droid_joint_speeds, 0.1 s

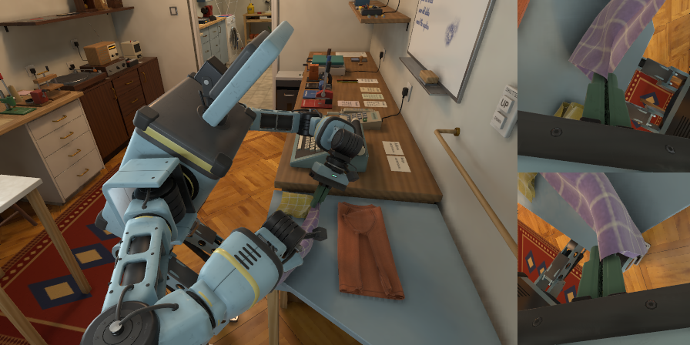R joints 130 75 -95 136 111 -63 23, 363 -201 866, -4 54 -84, 53 -70 -48, 2. L joints 112 25 -73 99 109 -86 3, 436 7 865, -37 -40 -84, -85 -22 48, 2. Torso joints 300. Base. Camera 424 -732 1459, -18 82 -55, 98 19 -4

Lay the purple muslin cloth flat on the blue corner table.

[-0.12, -0.06, -0.06, -0.15, -0.17, 0.08, -0.10, 0.97, -0.08, -0.08, -0.04, -0.20, -0.15, 0.07, -0.20, 0.98, 0.000, 0.000, 0.000, 0.00]
